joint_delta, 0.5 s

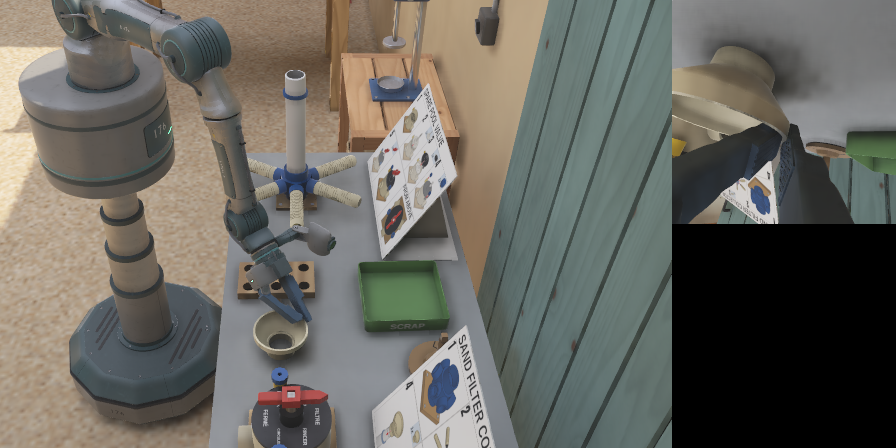R joints 31 78 89 6 -41 -2, 643 -391 62, 65 -47 -60, 58 81 0, 3. Torso joints 398. Base. Camera 899 -1351 1192, -15 74 -65, 97 22 3

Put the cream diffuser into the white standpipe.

R497471530504499499497 B500500500
